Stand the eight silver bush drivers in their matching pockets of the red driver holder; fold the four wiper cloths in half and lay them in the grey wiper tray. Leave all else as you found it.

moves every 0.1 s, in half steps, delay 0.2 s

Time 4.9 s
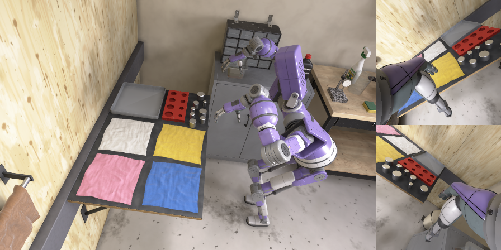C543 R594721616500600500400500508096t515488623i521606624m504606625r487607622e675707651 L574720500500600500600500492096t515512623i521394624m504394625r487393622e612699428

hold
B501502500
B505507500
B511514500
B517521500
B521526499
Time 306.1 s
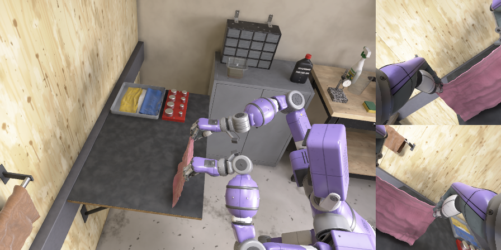C543 R526708456453588506412453510000t515539626i521551626m504548627r487547621e636676486 L521709406454588505588547490000t512461626i520449626m503450626r487453621e575718340

R473456508499502486500e463500480 L473452508499500488500
R480468507499500490500 L480464505498500492500
R486476505498500494500 L486476505498500494500
L492488502
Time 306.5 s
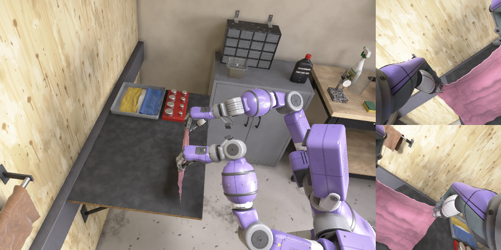C543 R521697457464593505408463511000t515539626i521551626m504548627r487547621e629674480 L515697408464593504593536489000t512461626i520449626m503450626r487453621e578706348

hold
hold
hold
hold
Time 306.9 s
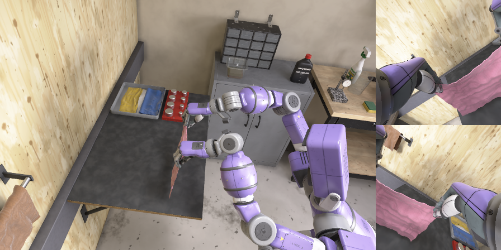C543 R519695458466594504407465511000t515539626i521551626m504548627r487547621e628674479 L514695408466594504593534489000t512461626i520449626m503450626r487453621e579704350

hold
hold
hold
hold
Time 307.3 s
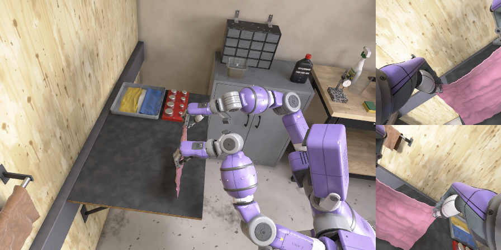C543 R519695458465594504407465511000t515539626i521551626m504548627r487547621e628674479 L514695408466594504593535489000t512461626i520449626m503450626r487453621e579704349

hold
hold
R500498500500500498500
hold
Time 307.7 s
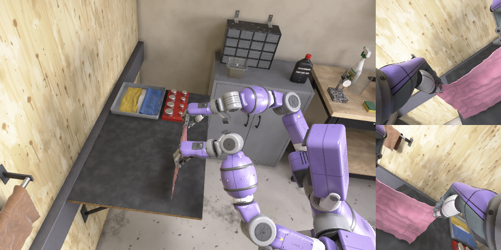C543 R519695458465594504407465511000t515539626i521551626m504548627r487547621e628674479 L514695408466594504593535489000t512461626i520449626m503450626r487453621e579704349

hold
B501498500
B503496500
B505493500
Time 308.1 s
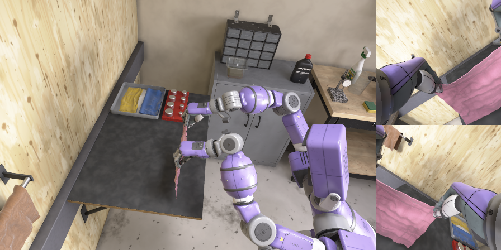C543 R519695458466594504407466511000t515539626i521551626m504548627r487547621e628674479 L513695408466594504593535489000t512461626i520449626m503450626r487453621e579704350

R498502502 L498500502 B506491500
B508488500
B510485500
B511483500
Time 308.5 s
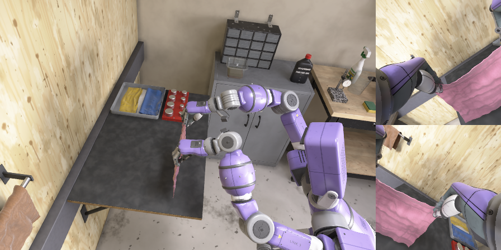C543 R518695461466594504407466511000t515539626i521551626m504548627r487547621e625674483 L512695411466594504593535489000t512461626i520449626m503450626r487453621e577704354

B513481500
B515478499
B516476499
B517474500
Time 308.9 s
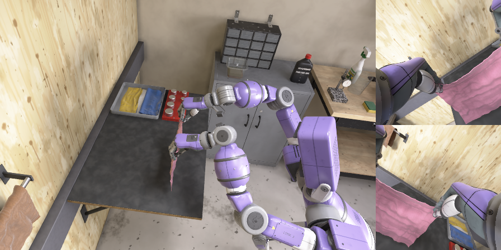C543 R513695469466594504407466511000t515539626i521551626m504548627r487547621e621674492 L508695419465594504593535489000t512461626i520449626m503450626r487453621e572704362

B518472500
B520470500
B521468499
B522467499
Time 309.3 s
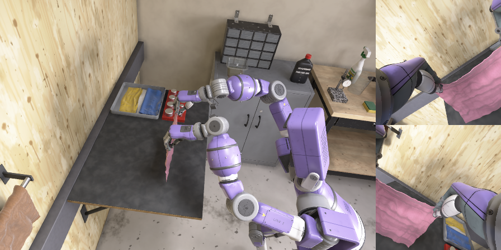C543 R507695481466594504407466511000t515539626i521551626m504548627r487547621e615674504 L501695432465594504593535489000t512461626i520449626m503450626r487453621e566704375

B522465500
B524463500
B525463500
B526462499
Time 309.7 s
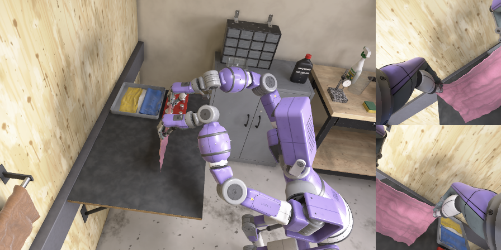C543 R500695496466594505407466511000t515539626i521551626m504548627r487547621e607674520 L494695447465594504593535489000t512461626i520449626m503450626r487453621e558704391

B526460499
B526460499
B527459500
B528458500
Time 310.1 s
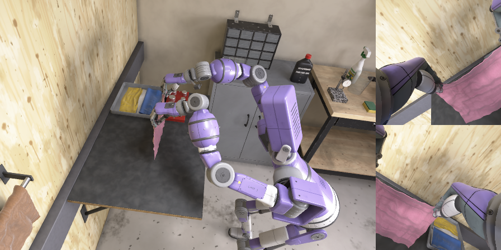C543 R491695514466594505407466511000t515539626i521551626m504548627r487547621e598674537 L485695465466594504593535489000t512461626i520449626m503450626r487453621e549704408

B527458500
B527459499
B528459499
B528459499
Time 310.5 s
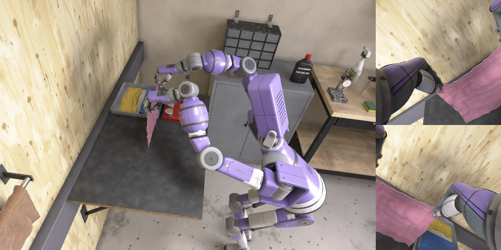C543 R481695533466594505407466512000t515539626i521551626m504548627r487547621e589674556 L475695484466594504593535489000t512461626i520449626m503450626r487453621e539704427

B527459500
B527459500
B525461500
B525461499
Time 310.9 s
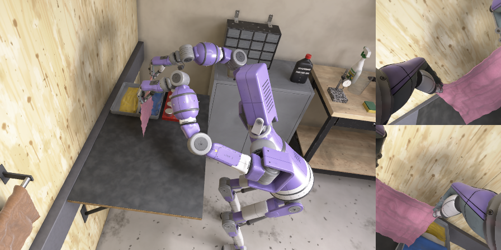C543 R472695552466594505407466512000t515539626i521551626m504548627r487547621e579674575 L466695503466594504593535489000t512461626i520449626m503450626r487453621e530704446

B524463499
B524465499
B523465500
B522467500
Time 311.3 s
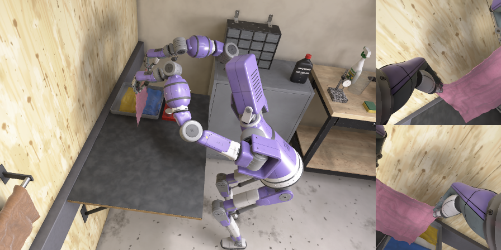C543 R464695570466594505407466512000t515539626i521551626m504548627r487547621e571674592 L457695520466594504593535488000t512461626i520449626m503450626r487453621e521704463

B521469500
B520470500
B518472500
B517474499
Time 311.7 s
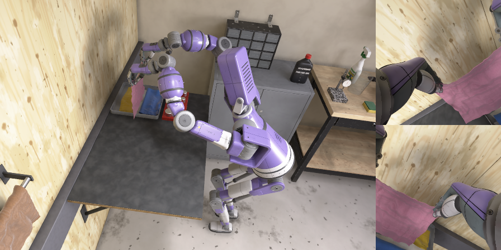C543 R456695584466594505407466512000t515539626i521551626m504548627r487547621e564674606 L450695535466594504593535488000t512461626i520449626m503450626r487453621e514704477

B515477499
B514479500
B512482500
B511484500
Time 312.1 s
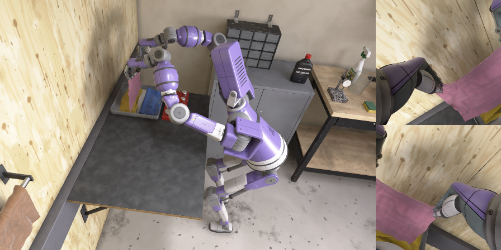C543 R451695596466594505407466512000t515539626i521551626m504548627r487547621e559674617 L444695546466594504593535488000t512461626i520449626m503450626r487453621e509704488

B509486500
B508488500
B506491500
B504494500
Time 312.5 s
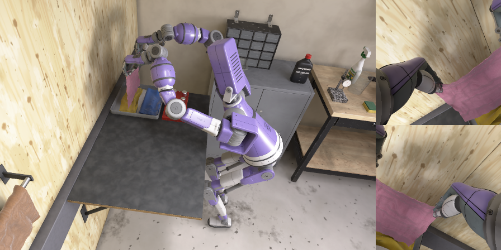C543 R447695603466594505407466512000t515539626i521551626m504548627r487547621e555674623 L441695553466594504593535488000t512461626i520449626m503450626r487453621e505704494

hold
hold
hold
hold
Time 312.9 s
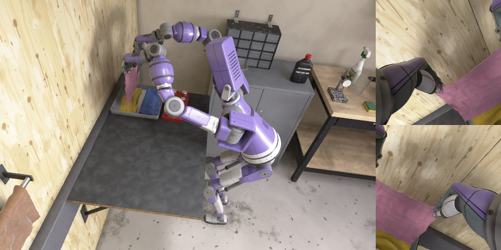C543 R446695605466594505407466512000t515539626i521551626m504548627r487547621e555674625 L440695556466594504593535488000t512461626i520449626m503450626r487453621e505704496

hold
hold
hold
hold
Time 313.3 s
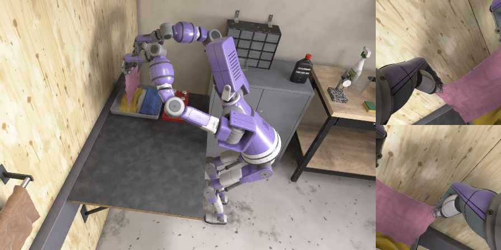C543 R446695605466594505407466512000t515539626i521551626m504548627r487547621e555674625 L440695555466594504593535488000t512461626i520449626m503450626r487453621e505704496

hold
hold
hold
hold
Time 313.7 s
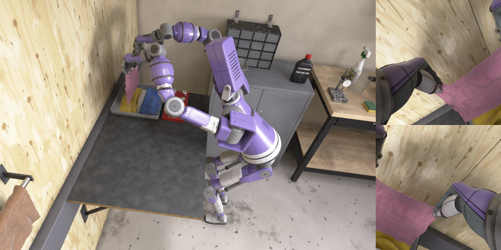C543 R446695605466594505407466512000t515539626i521551626m504548627r487547621e555674625 L440695555466594504593535488000t512461626i520449626m503450626r487453621e505704496

hold
hold
hold
hold
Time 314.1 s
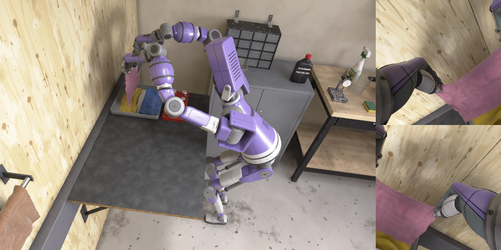C543 R446695605466594505407466512000t515539626i521551626m504548627r487547621e555674625 L440695555466594504593535488000t512461626i520449626m503450626r487453621e505704496

R504502502500500498500 L504502502500500498500
R508504504500500496500 L510506505500500496500
R514506507498498494500 L516512507498500494500
R516510509498498492500 L518516509498500492500
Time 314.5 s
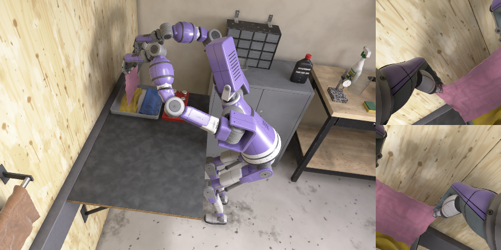C543 R447695605467594505406467512000t515539626i521551626m504548627r487547621e555674625 L440695556466594504593534488000t512461626i520449626m503450626r487453621e505704496

R518514507499498490500 L520518507499498490500e502498500
R518516505499498490500 L520522505499498488500e500490496
R516516501499500490500 L516522501499500488500e501494490
R512514499499500490500 L514520499499500490500e498496492
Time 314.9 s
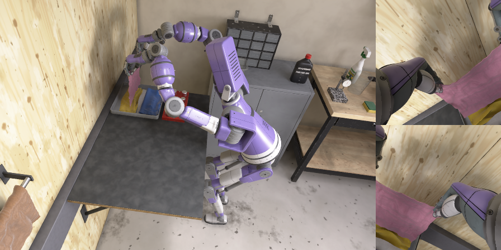C543 R450697606472596504405471511000t515540626i521551626m504548627r487547621e556675627 L444698557471596503595529488000t512461626i520449626m503450626r487453621e505705497

R508518500498500492500 L510522497498500492500e499500490
R506508500498500496500 L508512500500500494500e501496490
hold
hold
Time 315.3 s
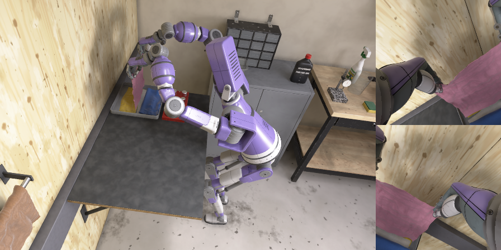C543 R453701607478598502403478511000t515540626i521551626m504548627r487547621e556676628 L447703557478598502597522488000t512461626i520449626m503450626r487453621e504704494

hold
R500502500
hold
L500500500
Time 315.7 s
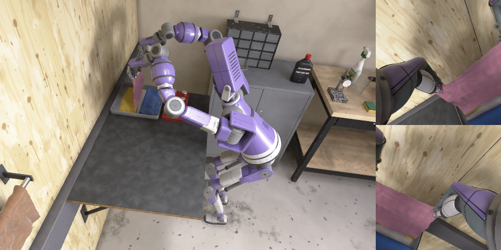C543 R453701607479598502403479511000t515540626i521551626m504548627r487547621e556676628 L447704557479598502597521489000t512461626i520449626m503450627r487453621e505703494

hold
R500504500 L500506500
R498510500 L498512500
R494516500500500498500 L494516500
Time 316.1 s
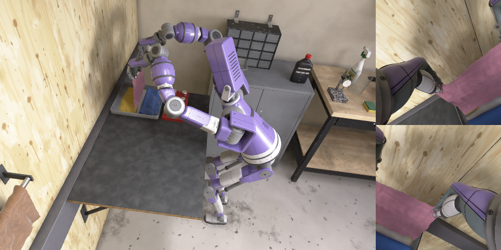C543 R453701607479598502403479511000t515540626i521551626m504548627r487547621e556676628 L447704557479598502597521489000t512461626i520449626m503450627r487453621e505703494

R490520499 L490518499
R482520501 L484520501
R476520503 L476522503
R470522502 L470524504
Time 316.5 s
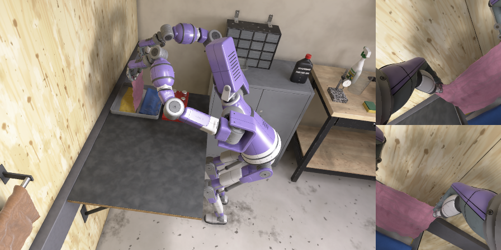C543 R452705607480598502403480511000t515540626i521551626m504548627r487547621e555677627 L446707557479598503597521489000t512461626i520449626m503450627r487453621e504706494

R468526502 L468528504
R466530504 L466530504
R468530504 L466530504
R466532504e470524498 L466532504
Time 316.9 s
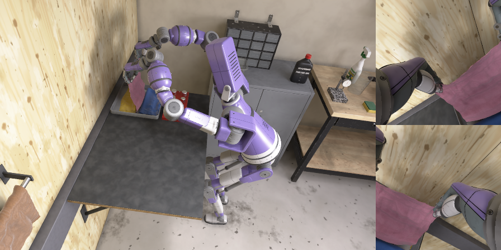C543 R445710607480598502403480511000t515540626i521551626m504548627r487547621e549679625 L440713558480598502597520489000t512461626i520449626m503450627r487453621e504708496

R466534504e468528498 L468534502
R466536504 L466536502
R468536502 L466536504e500506508
R468534502502500502500e472524492 L468534504e502500508
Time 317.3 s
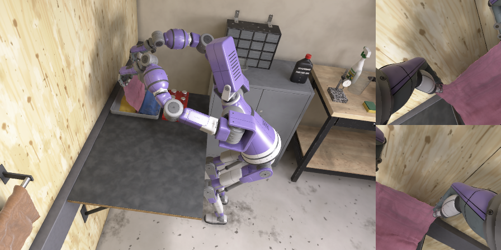C543 R438717608480598502403480511000t515540626i521551626m504548627r487547621e543684624 L433719558480598502597520489000t512461626i520449626m503450627r487453621e504711498

R468536504e472532494 L470534504e502498508
R470536504e472532494 L472534504e504498508
R474532504 L474532502e502498508
R476528503 L476528503e503498510
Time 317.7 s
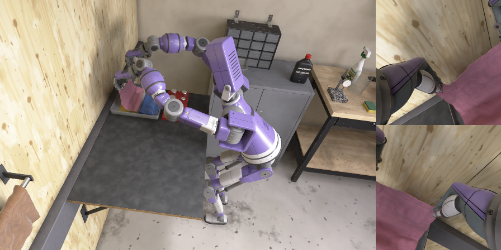C543 R431724609480598503403479511000t515540626i521551626m504548627r487547621e537690623 L426727559480598502597520489000t512461626i520449626m503450627r487453621e504711500

R478528501 L478530503
R482526501e480528495 L482524503e501498512
R484522503e484534499 L484522501e501498510
R488516503e486532501 L486514499e501498510
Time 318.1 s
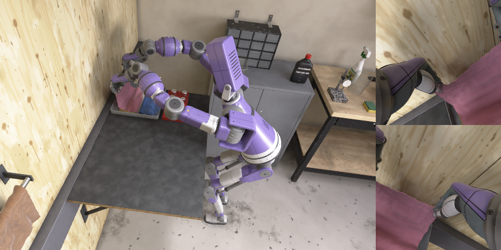C543 R426730609479598503403479511000t515540626i521551626m504548627r487547621e533694621 L421733560480598502597520489000t512461626i520449626m503450627r487453621e505711503

R492508502e488518499 L492510502e502498508
R496506502e494510500 L496506502
hold
hold
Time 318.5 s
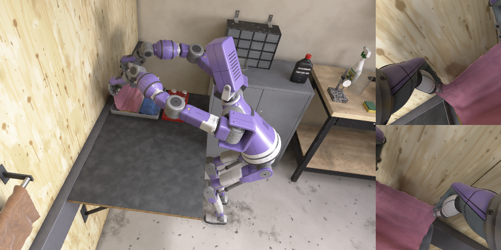C543 R424734610479598503403479511000t515540626i521551626m504548627r487547621e531699621 L419736560480598502597521489000t512461626i520449626m503450627r487453621e506710505

hold
hold
hold
R502504498 L502502498
R504508498500500498500 L504506498
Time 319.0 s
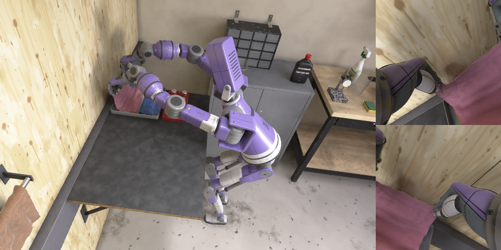C543 R424734609479598503403479511000t515540626i521551626m504548627r487547621e531699621 L418736560479598502597521489000t512461626i520449626m503450627r487453621e506710505

R508514498 L508512498500500498500
R510518501498500498500 L512516501
R514520501498500498500 L514520499
R516522499498500496500 L516520499498500496500e495502482
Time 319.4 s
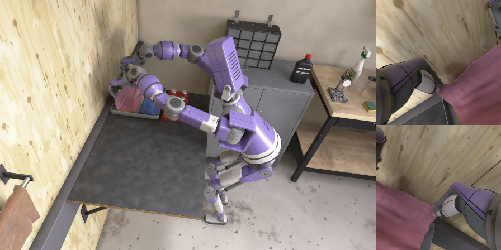C543 R425736609480598503403480511000t515540626i521551626m504548627r487547621e532699622 L420738560480598503597520489000t512461626i520449626m503450627r487453621e504712502

R520522497 L518520499
R524526499500500496500 L522520499500500496500
R526526500 L526526498
R526526498498500496500 L526524498500500496500
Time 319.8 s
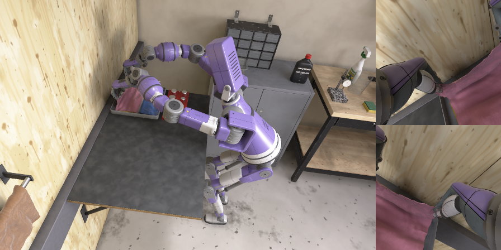C543 R430741609482598502402482511000t515540626i521551626m504548627r487547621e535699626 L424743560482598502598518489000t512461626i520449626m503450627r487453621e503713497

R530526498498500496500 L528526498
R532528500500500496500 L530526500498500496500
R532526498500500496500 L530526498498500496500
R530526498498500496500 L530524498500500496500
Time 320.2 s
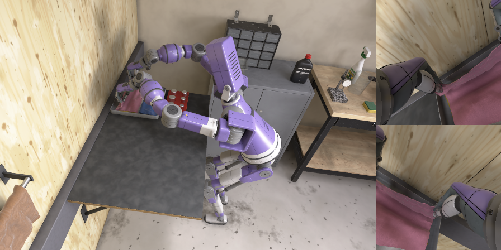C543 R436747609485599502402485511000t515540626i521551626m504548627r487547621e538700630 L430748559484599502598516489000t512461626i520449626m503450627r487453621e502716492

R530526498498500496500 L530524498500500496500
R530524498500500496500 L528522498498500496500
R530524498500500496500 L528520498498500496500
R528524500500500496500 L526520498500500496500
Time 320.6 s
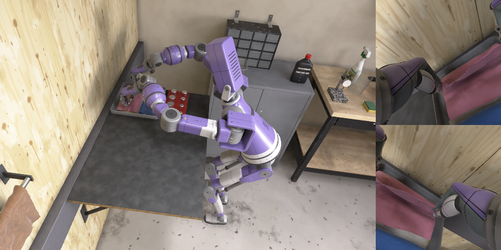C543 R442752608487599501401487511000t515540626i521551626m504548627r487547621e542701634 L436753559486599501598514489000t512461626i520449626m503450627r487453621e501719488

R526520498498500496500 L526518500500500496500
R524516497 L524516497500500496500e499500490
R520514497500500498500 L520512497
R518514499e509510511 L518510499500500498500
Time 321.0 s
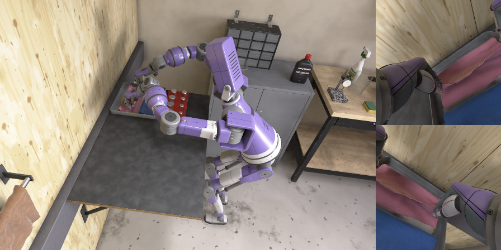C543 R448756608489599501401489511000t515540626i521551626m504548627r487547621e545701636 L442757558489599501599511489000t512461626i520449626m503450627r487453621e501720485

R514512499 L514510499
R508508498 L508506500
R504502500
hold
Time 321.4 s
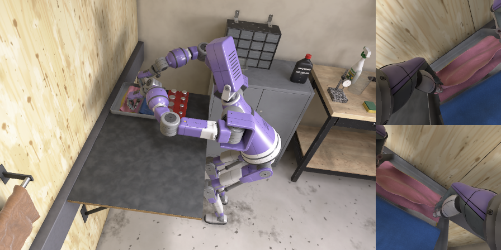C543 R451759608490599501401490512000t515540626i521551626m504548627r487547621e547703638 L445759558490599501599510489000t512461626i520449626m503450627r487453621e501721484

hold
hold
R502502498500500504500 L504500498500500504500
R506502498502500508500 L506502498502500508500
R510504501501500512500 L506504498501500512500
